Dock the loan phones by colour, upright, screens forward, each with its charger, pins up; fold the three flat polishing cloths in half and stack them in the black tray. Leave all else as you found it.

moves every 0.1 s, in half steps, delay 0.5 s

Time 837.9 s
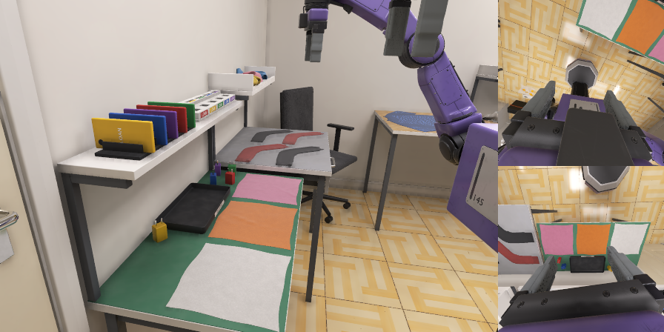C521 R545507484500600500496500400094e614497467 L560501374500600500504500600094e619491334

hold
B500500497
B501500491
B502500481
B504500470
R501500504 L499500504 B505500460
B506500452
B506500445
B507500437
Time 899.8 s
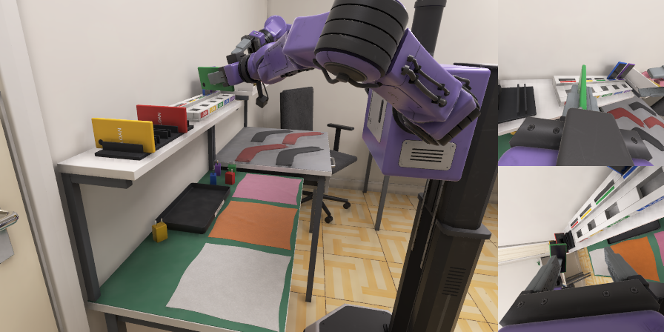C521 R489513517441556442522580555084e598501576 L475518470432521570567480571013e533496351

R517494475463496491500 L544494539510530492500
R514496482471496492500 L535494531507524493500
R510496488479496494500 L525496521505518495500e491512506
R506498491 Le493510503
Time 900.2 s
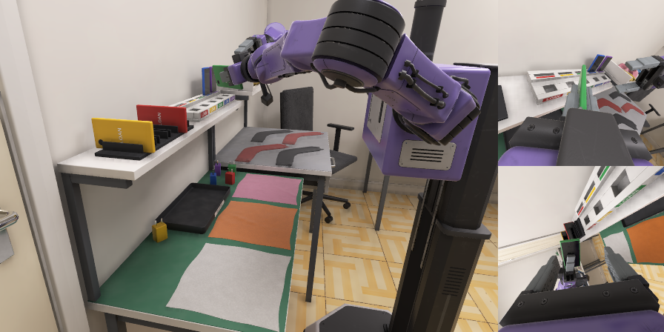C521 R493513512447544428527590535084e599506578 L482517477449519584579473555013e532498351

hold
R500500498498500500500 L502498500
hold
R502500500
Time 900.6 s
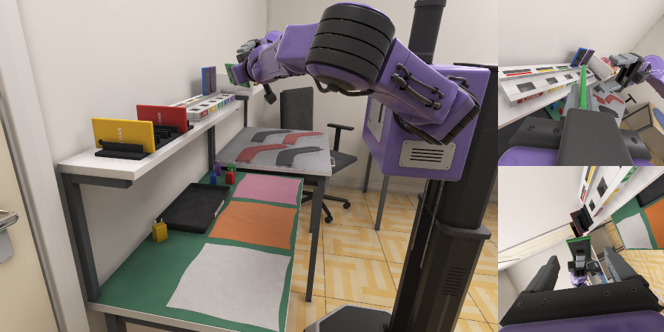C521 R495512508450531419531594517084e600510579 L489517484464517592586467540013e530499352

hold
R499502496
R494504487
R487508471
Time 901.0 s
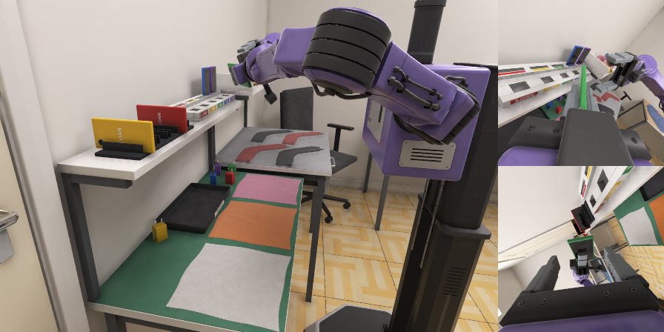C521 R496512507452528417532594514084e600511580 L490517485467516593587466537013e529500353

R478514455
R470518443500500502496
R467520439
R468520441500500502497
R471518448e456504488
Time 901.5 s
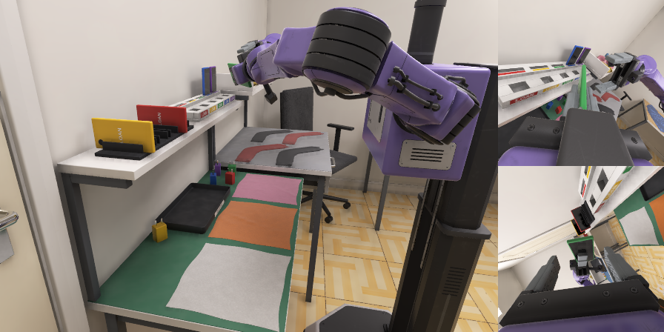C521 R495512506452528417532594513084e600511580 L490517485467516593587466537013e529500353

R477514459e463512491
R483510470e469514492
R489504482
R496502491
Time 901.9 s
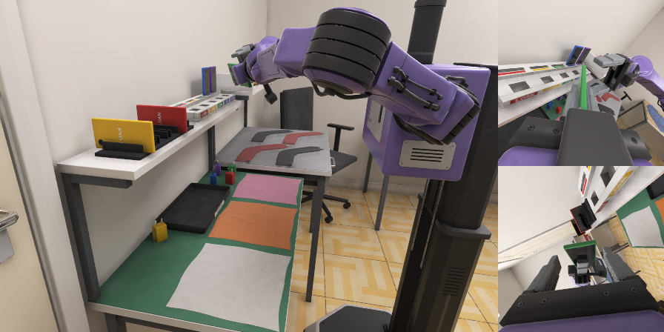C521 R490515497452528417531594513077e594508578 L490517485467516593587466537013e529500353

hold
hold
hold
hold
